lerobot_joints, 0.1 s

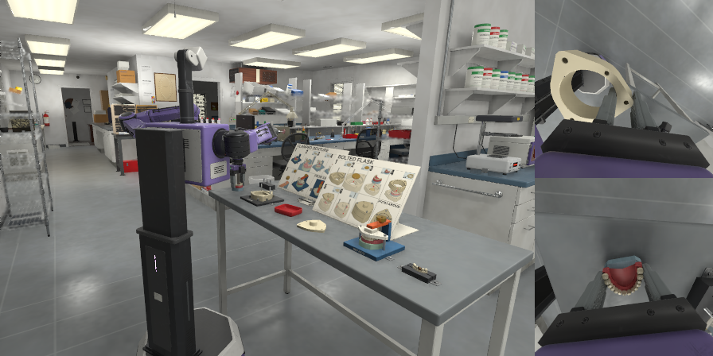R joints 97 -1 64 70 83 82 -35, 511 63 32, 0 0 -100, 98 -22 0, 62. L joints 136 74 64 124 -27 -123 -4, 390 290 253, 0 0 -100, 100 -8 0, 28. Torso joints 775. Base. Camera -958 -965 471, 85 48 -22, 49 -87 1
{"right_j1.pos": 97.2, "right_j2.pos": -1.4, "right_j3.pos": 64.2, "right_j4.pos": 69.7, "right_j5.pos": 83.4, "right_j6.pos": 81.6, "right_j7.pos": -34.6, "right_grip.pos": 66, "left_j1.pos": 136.4, "left_j2.pos": 74.2, "left_j3.pos": 64.0, "left_j4.pos": 123.9, "left_j5.pos": -26.9, "left_j6.pos": -123.0, "left_j7.pos": -3.7, "left_grip.pos": 29, "t1.pos": 775.4, "forward.pos": 0.0, "left.pos": 0.0, "turn_left.pos": 0.0}

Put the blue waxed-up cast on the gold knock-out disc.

{"right_j1.pos": 97.2, "right_j2.pos": -1.5, "right_j3.pos": 64.2, "right_j4.pos": 69.5, "right_j5.pos": 83.4, "right_j6.pos": 81.6, "right_j7.pos": -34.7, "right_grip.pos": 54, "left_j1.pos": 136.5, "left_j2.pos": 74.1, "left_j3.pos": 64.0, "left_j4.pos": 123.7, "left_j5.pos": -26.6, "left_j6.pos": -123.1, "left_j7.pos": -3.6, "left_grip.pos": 0, "t1.pos": 775.5, "forward.pos": 0.0, "left.pos": 0.0, "turn_left.pos": 0.0}
